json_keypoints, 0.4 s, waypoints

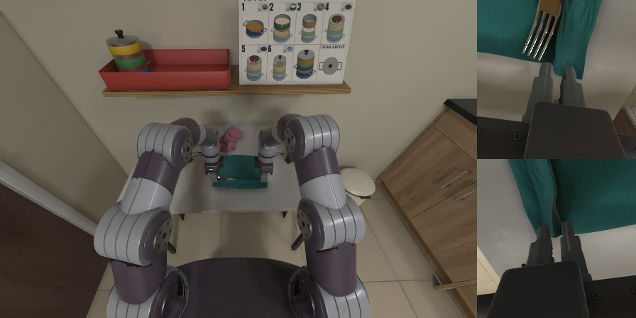R 490 -112 44, -5 -1 -100, 100 -1 -5, 14. L 487 106 49, -6 1 -100, -100 0 6, 13. Base. Head 0 48. Camera 22 0 689, 67 0 -74, 0 -100 0
{"right": {"points": [496.0, -110.9, 163.6, 473.1, -111.6, 44.6, 507.1, -111.9, 42.9]}, "left": {"points": [493.7, 105.2, 168.4, 470.0, 106.2, 49.7, 503.1, 106.3, 47.7]}, "base": [0.0, 0.0, 0.000], "head": [-0.001, 0.838]}

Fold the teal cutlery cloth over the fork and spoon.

{"right": {"points": [515.1, -110.6, 161.7, 480.9, -111.6, 43.2, 537.9, -112.0, 40.5]}, "left": {"points": [513.7, 104.7, 166.2, 477.4, 106.1, 48.2, 534.9, 106.2, 44.6]}, "base": [0.1, 0.0, 0.000]}
